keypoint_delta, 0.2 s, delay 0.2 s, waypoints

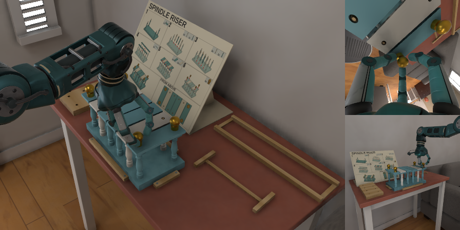R -78 597 674, 39 89 -24, 76 -45 -46, 33, tips 0 -25 152, 21 12 152, -21 12 152. Base. Camera 763, 1 62 78, 100 -1 0

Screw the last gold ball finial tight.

R496500449508498558508502638t500500500i501500500m500500499 B500500500
